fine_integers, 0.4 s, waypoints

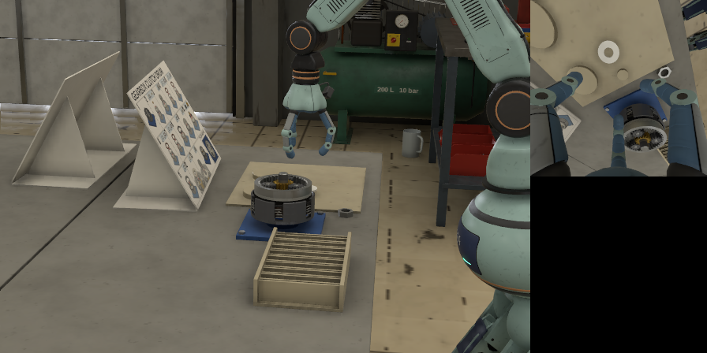R 396 -173 126, 1 1 -100, -33 94 0, 85, tips 0 -64 147, 37 21 146, -38 22 147. Base. Camera 548 1740 644, -3 -96 -29, -100 3 1
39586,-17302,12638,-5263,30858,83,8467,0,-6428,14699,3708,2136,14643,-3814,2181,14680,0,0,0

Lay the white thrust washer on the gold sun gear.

37921,-22456,6658,-5263,30896,-49,6419,0,-4391,14699,3264,1917,14660,-3282,1861,14649,0,-12,-1
